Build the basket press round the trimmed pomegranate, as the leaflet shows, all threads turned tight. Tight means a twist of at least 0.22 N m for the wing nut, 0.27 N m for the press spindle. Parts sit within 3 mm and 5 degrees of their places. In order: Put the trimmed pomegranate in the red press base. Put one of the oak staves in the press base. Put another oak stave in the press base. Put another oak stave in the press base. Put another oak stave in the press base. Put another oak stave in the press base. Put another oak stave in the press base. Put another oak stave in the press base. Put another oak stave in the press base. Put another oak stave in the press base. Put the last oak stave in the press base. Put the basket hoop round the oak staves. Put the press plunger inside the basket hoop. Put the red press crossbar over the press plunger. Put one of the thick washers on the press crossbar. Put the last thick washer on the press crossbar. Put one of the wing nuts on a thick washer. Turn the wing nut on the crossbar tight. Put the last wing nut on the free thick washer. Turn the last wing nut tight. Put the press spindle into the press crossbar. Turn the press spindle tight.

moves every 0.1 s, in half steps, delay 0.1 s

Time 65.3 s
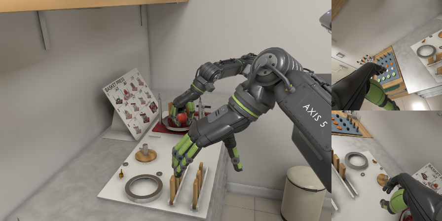C523 R514613484500600500400500498022t515529624i524565625m507565625r490540566l478539560e592571540 L520576359500600501600500491096t515512623i521394624m504394625r487393622l472396602e570560291

R486512389500524500500
R486516391500524500500
R487520394500524500500
R488528400500522498500
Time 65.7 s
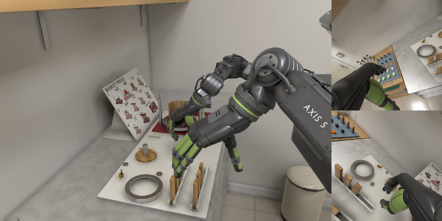C523 R511617460499600501401499516022t515529624i524565625m507565625r490540566l478539560e569568525 L520576359500600501600500491096t515512623i521394624m504394625r487393622l472396602e570560291

R492530420500518498500
R496528450500512500500
R500520478500508502500e482504473
hold
